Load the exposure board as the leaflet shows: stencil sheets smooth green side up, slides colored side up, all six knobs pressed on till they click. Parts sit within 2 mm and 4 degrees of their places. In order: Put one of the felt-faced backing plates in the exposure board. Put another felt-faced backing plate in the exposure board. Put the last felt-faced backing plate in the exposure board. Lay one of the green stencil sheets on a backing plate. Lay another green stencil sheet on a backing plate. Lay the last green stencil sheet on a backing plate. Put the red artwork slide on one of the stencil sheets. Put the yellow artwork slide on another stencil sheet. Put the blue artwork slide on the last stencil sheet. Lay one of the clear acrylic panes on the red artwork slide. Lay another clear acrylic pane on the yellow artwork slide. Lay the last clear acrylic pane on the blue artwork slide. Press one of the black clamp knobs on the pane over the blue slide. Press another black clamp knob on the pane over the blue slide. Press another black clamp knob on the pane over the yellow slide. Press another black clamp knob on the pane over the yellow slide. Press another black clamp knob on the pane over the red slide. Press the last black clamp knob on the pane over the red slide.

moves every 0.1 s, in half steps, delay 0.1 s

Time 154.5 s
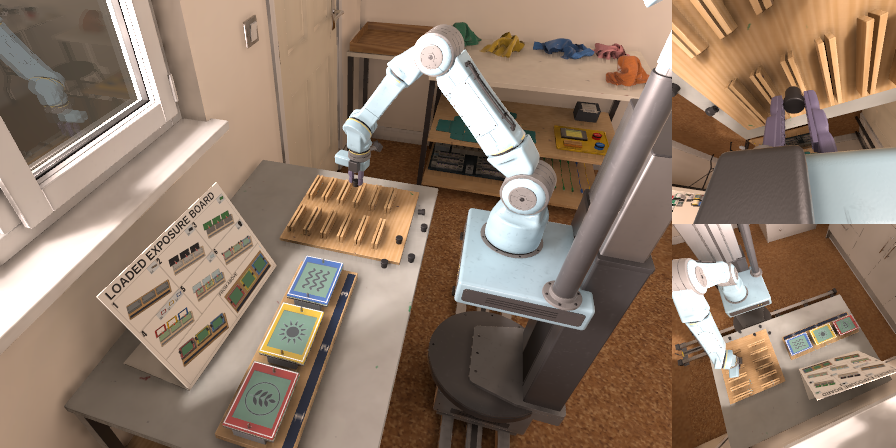C541 R517704542500600500413500550020e561590515

R499502502500500500500
R500500500
hold
hold
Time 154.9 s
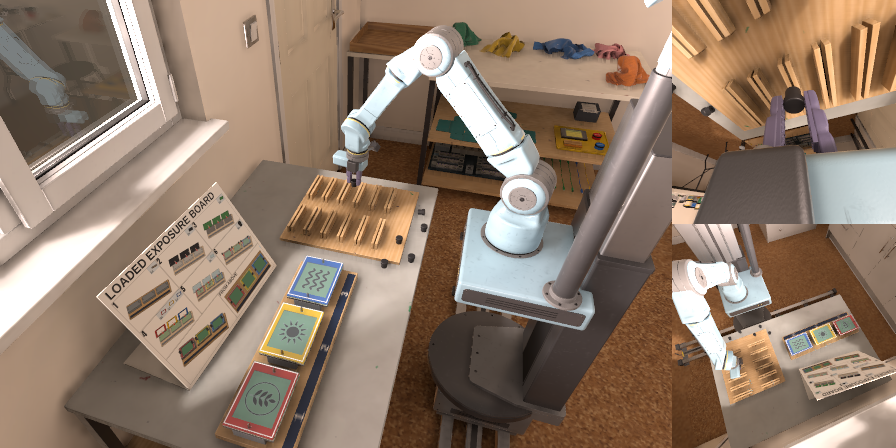C541 R516704542500600499413500549020e561590515

B500503500
B500510500
B500521500
B499532500
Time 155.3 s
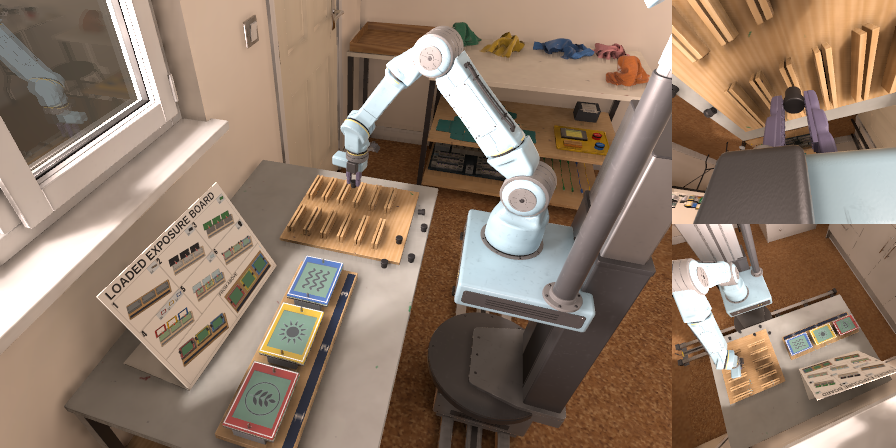C541 R515704538500600499413500549020e559590511

B499542500
B500550501
B500556501
B499560501
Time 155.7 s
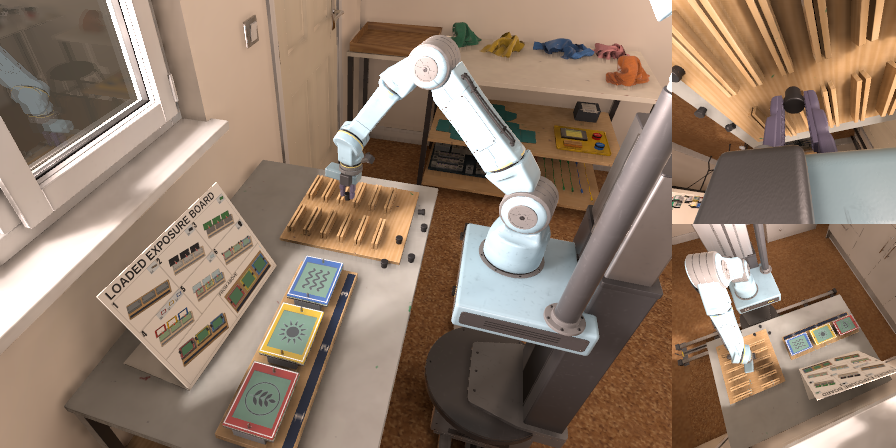C541 R509704521500600499413500549020e555590497

B499563500
B500565500
B500563500
B500562501
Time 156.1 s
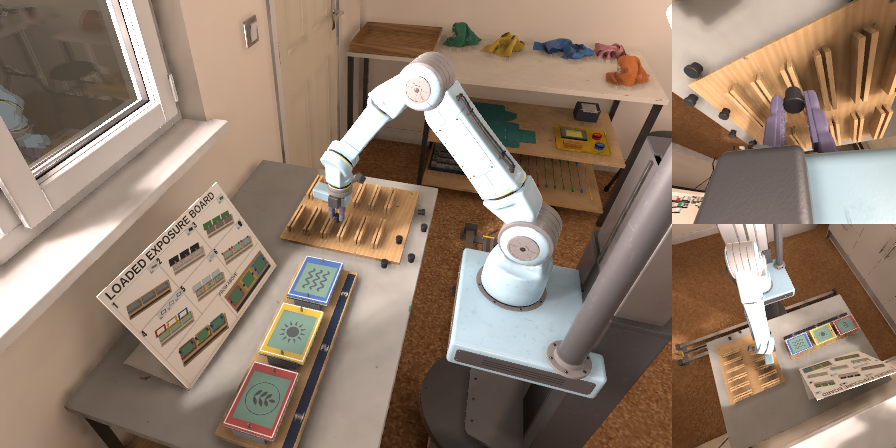C541 R501704495500600499413500549020e546590471

B500557501
B499550500
B499542500
B500533500
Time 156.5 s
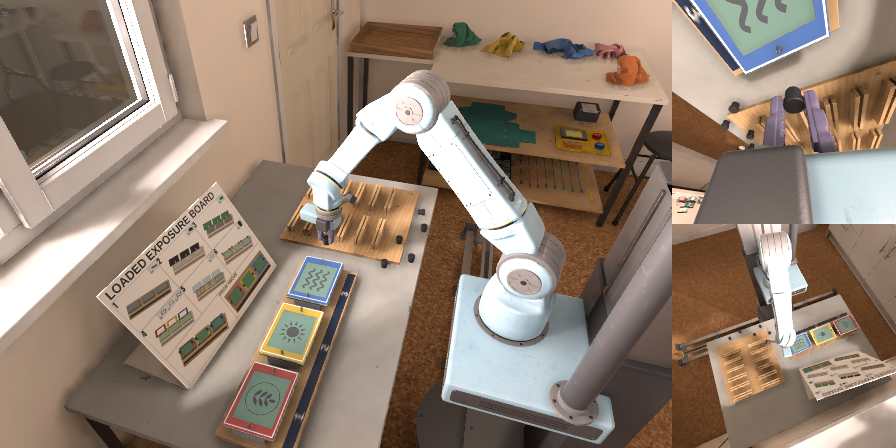C541 R494704472500600500413500549020e538590447

B500523500
B500512500
hold
hold
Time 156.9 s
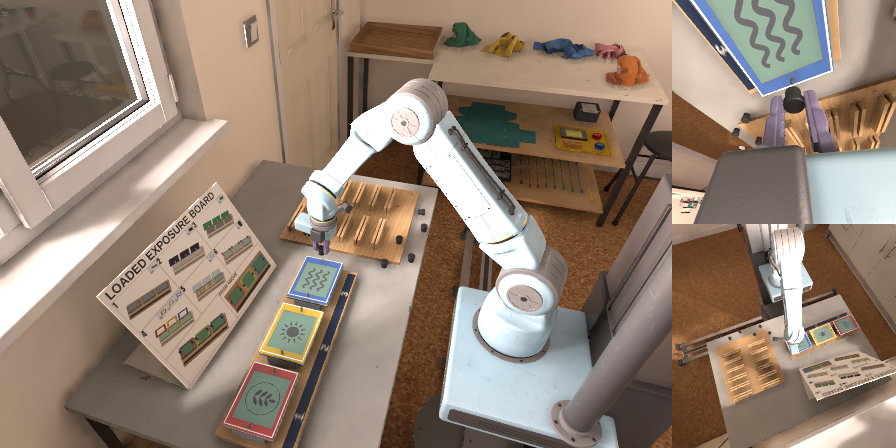C541 R491704464500600500413500549020e535590437

hold
hold
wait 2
R501504503
R505508504
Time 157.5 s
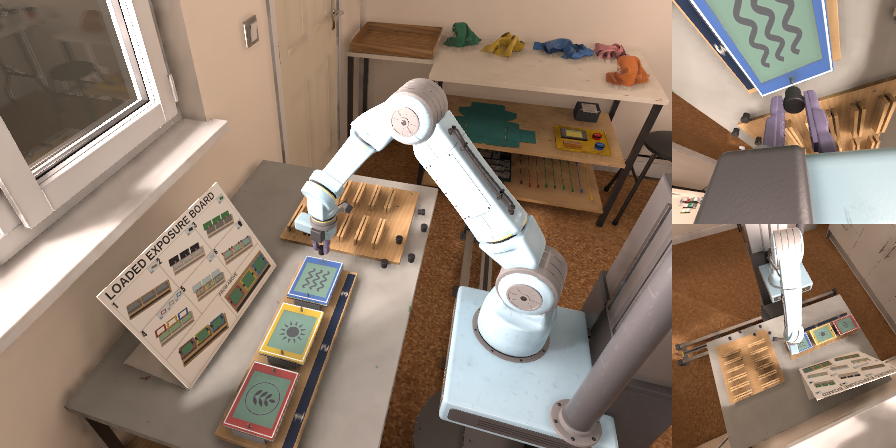C541 R491704464500600499413500549020e535590438

R505516507
R505522504
R503520504
R502510501
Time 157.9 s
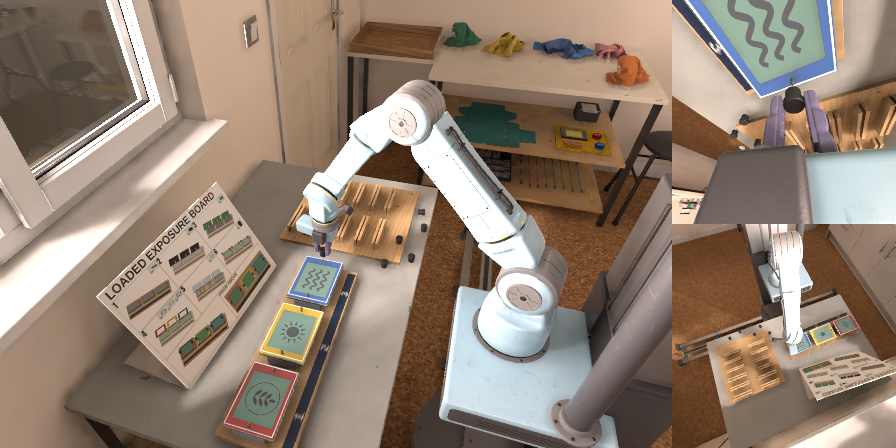C541 R492707465500600499413500549020e534591439

R500504500
hold
hold
R500500500
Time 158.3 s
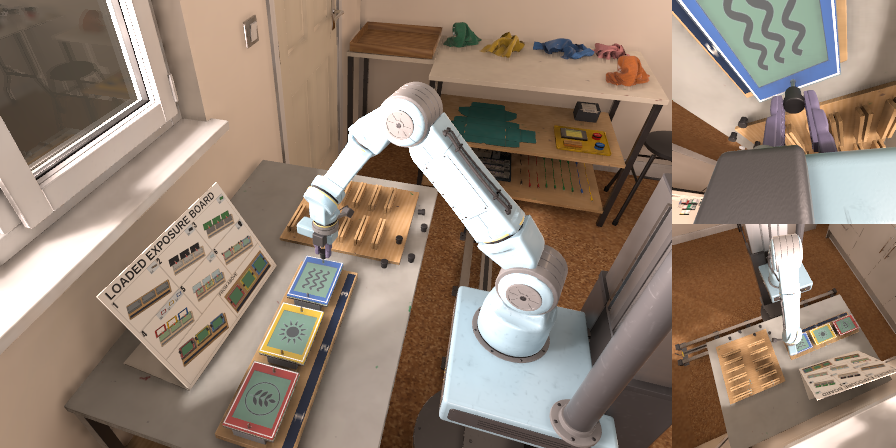C541 R492709465500600499413500549020e533592440

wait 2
R500504500
R499508502
R497514501
R500518500
R501514498
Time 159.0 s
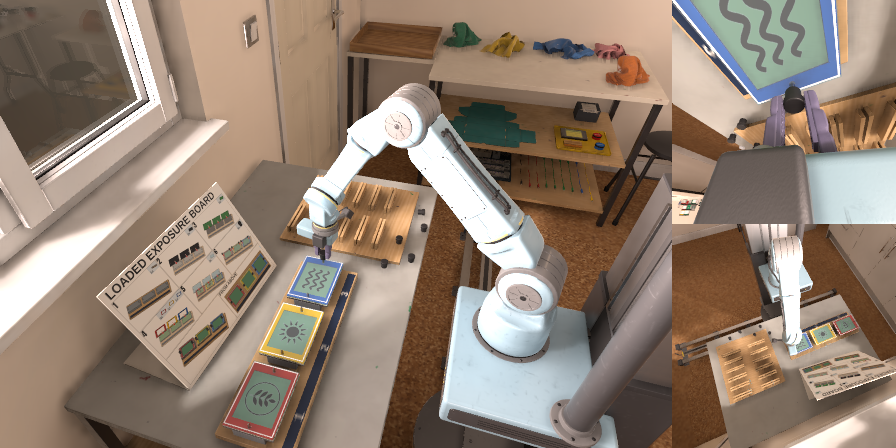C541 R491711465500600499413500549020e532594441

hold
hold
hold
R500506500
R500514500
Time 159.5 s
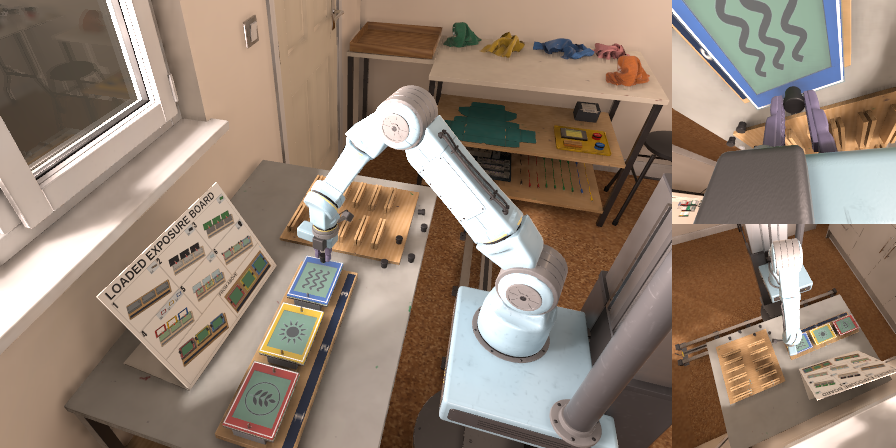C541 R492712465500600499413500549020e532595441

R500516500
R500518500
R500520500
R500518500
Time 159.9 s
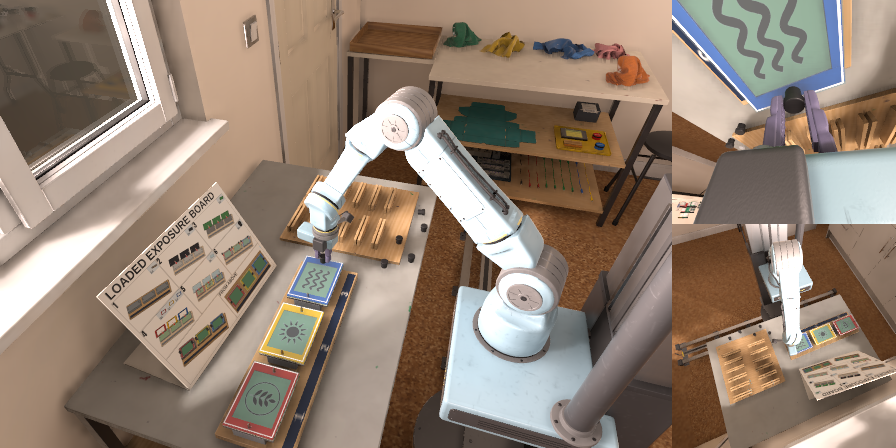C541 R491713465499600500413499549020e531595441

R500510500
R500504500
R500500500
R500496500
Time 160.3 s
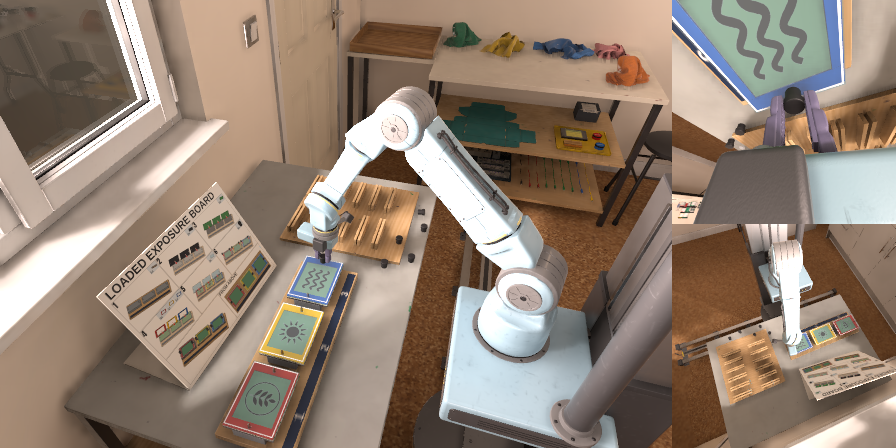C541 R491713465499600500413500549020e531595441

hold
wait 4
R500496500500500500515
hold
hold
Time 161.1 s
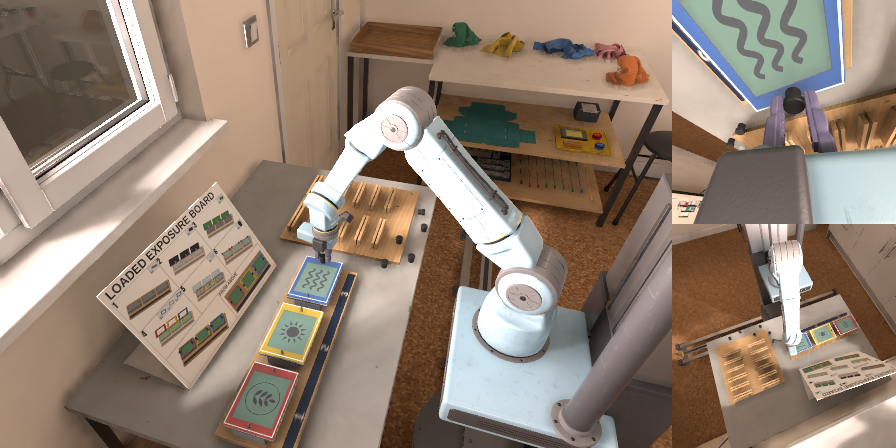C541 R492713465500600499413500549025e532595441

hold
R500498500
R500494500
R502490501
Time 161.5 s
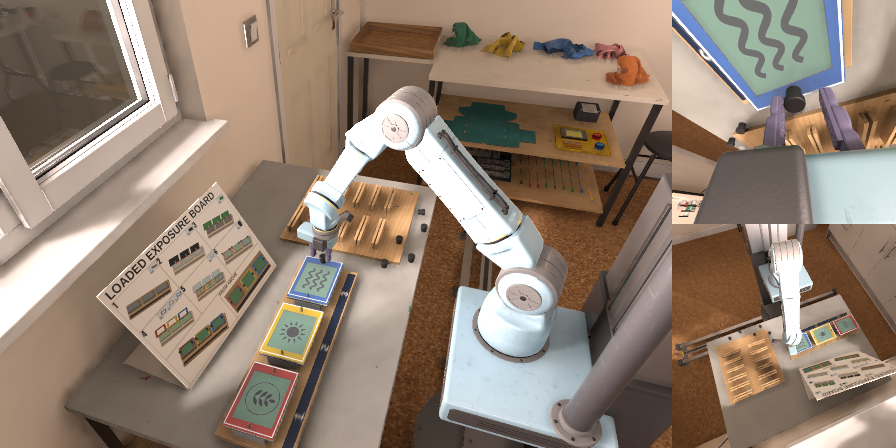C541 R492713465500600499413500549035e532595441

R503482499
R507474499
R510466503
R525468512
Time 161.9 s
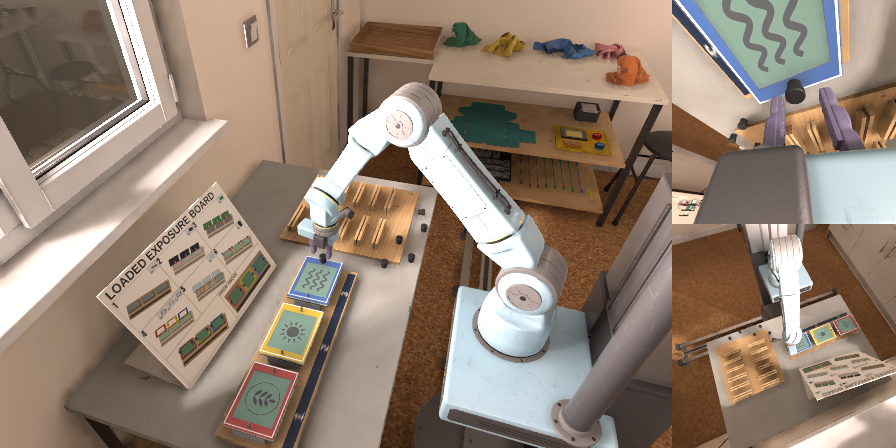C541 R493708465500600500413500549035e535591440

R548480525
R574492540
R596496553
R611498560500498500500
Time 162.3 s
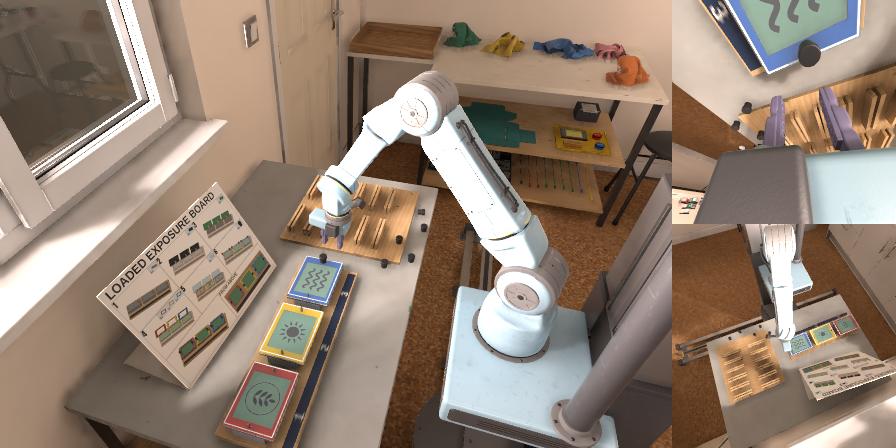C541 R502704470500600500413500549035e542587442

R614500562500496500500
R616502563501492498500
R618502564501486498500
R611510560500480500500e566500543
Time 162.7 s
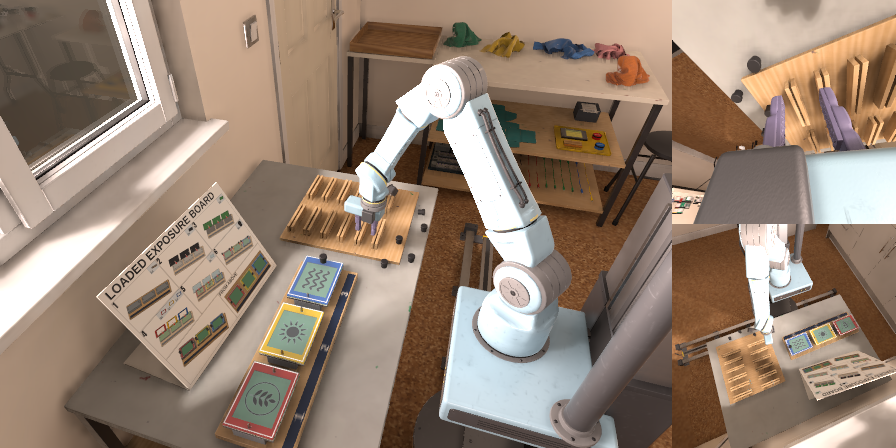C541 R527704483500600500411500546035e557584451

R597526551500480500500
R570542538501484498500
R542554523501490498500
R522552510500494500500
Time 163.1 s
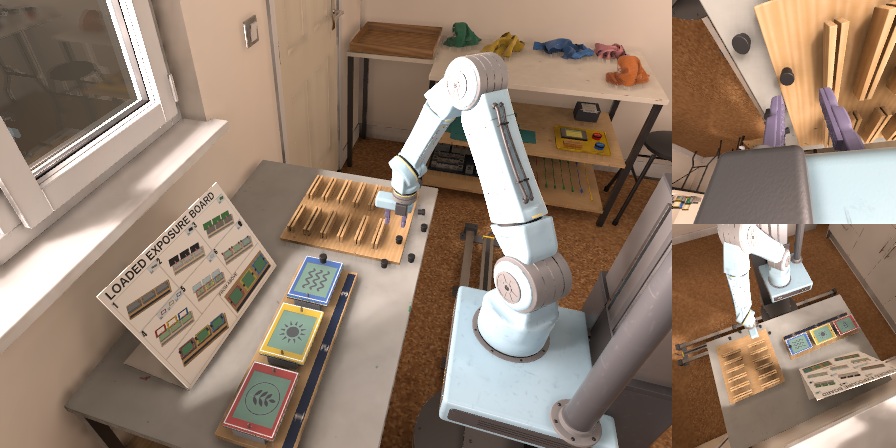C541 R547709494500600500406500533035e568586461

R509534504
R502514501
hold
R498502499
